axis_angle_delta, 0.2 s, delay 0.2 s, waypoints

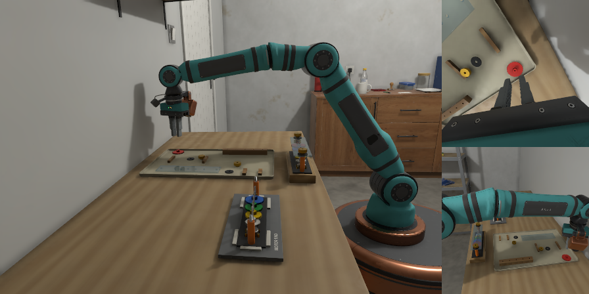R 916 -144 886, 0 0 -100, 77 -64 0, 18. Camera 871 1058 1160, -10 -96 -27, -99 12 -5

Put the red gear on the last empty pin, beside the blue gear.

position: 0.1 0.2 0.0; rotation: 0.01 0.25 0.97 0.5
